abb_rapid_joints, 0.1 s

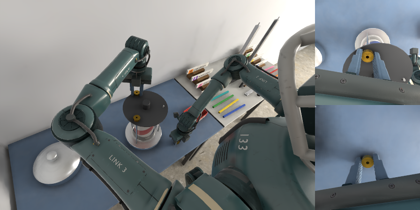R joints 85 15 -129 108 -111 55 -77, 323 -53 15, 1 0 -100, -1 -100 0, 25. L joints 92 23 -84 81 -90 97 -156, 519 86 282, 0 0 -100, -56 -83 0, 24. Torso joints 408. Base. Camera 122 315 766, 47 -43 -77, -56 -82 11
T_ROB_R: MoveAbsJ [84.7,14.6,-128.6,108.2,-111.3,54.9,-76.8], vmax, fine, tool0;
T_ROB_R: g_MoveTo 24.8;
T_ROB_L: MoveAbsJ [91.6,22.6,-83.7,80.6,-89.7,96.7,-155.9], vmax, fine, tool0;
T_ROB_L: g_MoveTo 24.4;
Set_torso [408.0];
Set_base [0.0,0.0,0.0];

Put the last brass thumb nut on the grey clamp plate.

T_ROB_R: g_MoveTo 19.0;
T_ROB_L: g_MoveTo 34.4;
